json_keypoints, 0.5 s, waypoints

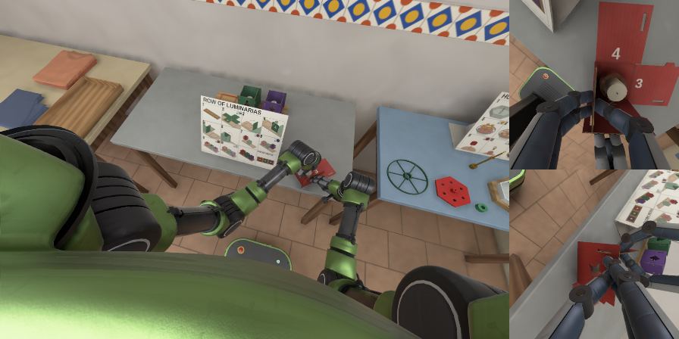R 488 -171 95, 42 57 -71, 42 57 71, 0, tips 0 25 140, 12 21 157, -12 21 156. L 526 -100 99, 0 0 -100, 64 -77 0, 0, tips 0 6 142, 12 -7 144, -12 -7 144. Base. Camera 92 16 908, 43 12 -90, 27 -96 0
{"right": {"points": [438.0, -239.6, 180.1, 484.1, -176.8, 88.3, 492.5, -165.5, 102.4], "thumb": [0.0, 24.8, 139.9], "index": [11.5, 21.5, 157.0], "middle": [-11.5, 20.9, 155.7]}, "left": {"points": [526.0, -100.3, 219.5, 532.7, -107.8, 99.5, 519.9, -92.4, 99.5], "thumb": [0.0, 5.9, 142.2], "index": [11.5, -7.5, 144.4], "middle": [-11.5, -6.6, 144.4]}, "base": [0.0, 0.0, 0.000]}

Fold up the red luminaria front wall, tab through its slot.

{"right": {"points": [420.0, -279.8, 189.6, 466.1, -216.9, 97.9, 474.5, -205.6, 112.1], "thumb": [0.0, 34.0, 132.9], "index": [11.5, 16.3, 154.5], "middle": [-11.5, 17.5, 156.7]}, "left": {"points": [525.0, -100.0, 215.7, 531.4, -107.6, 95.7, 518.6, -92.2, 95.7], "thumb": [0.0, -12.4, 132.0], "index": [11.5, 9.6, 135.6], "middle": [-11.5, 13.0, 134.5]}, "base": [-0.1, 0.0, 0.000]}
